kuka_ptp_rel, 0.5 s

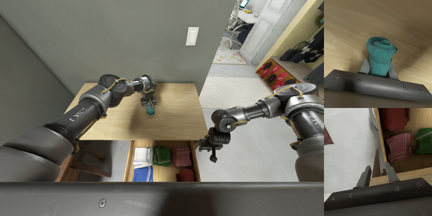R joints 78 37 -124 126 -61 -31 -6, 328 -258 831, 0 0 -100, 0 100 0, 40. L joints 79 -6 -126 39 -56 14 -25, 648 95 827, 9 1 -100, -19 98 -1, 34. Torso joints 816. Base. Head 0 52. Camera 125 0 1504, 61 0 -79, 0 -100 0

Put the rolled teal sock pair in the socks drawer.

R: PTP_REL {A1 -0.02, A2 0.10, A3 0.01, A4 -0.07, A5 0.08, A6 0.04, A7 -0.18}
L: PTP_REL {A1 2.77, A2 6.96, A3 6.33, A4 22.75, A5 -2.62, A6 -12.93, A7 9.04}
L: GRIP(29.6)
